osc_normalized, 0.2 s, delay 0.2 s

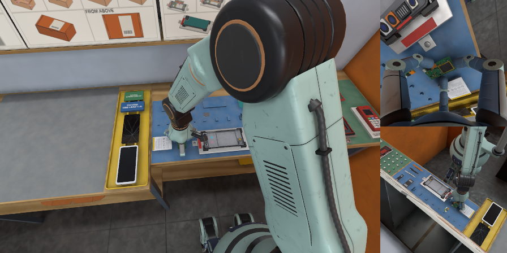R 371 203 830, -1 0 -100, -49 87 1, 42, tips 0 -29 132, 25 14 133, -25 15 132. Base. Camera 42 203 1488, 53 -6 -85, -10 -99 0

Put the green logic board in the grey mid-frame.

[0.000, 0.000, 0.000, 0.000, 0.000, 0.000, 0.44, 0.000, 0.019, 0.000, -0.018, -0.006, 0.004, 0.010, -0.009, 0.003, 0.000, 0.000, 0.000]
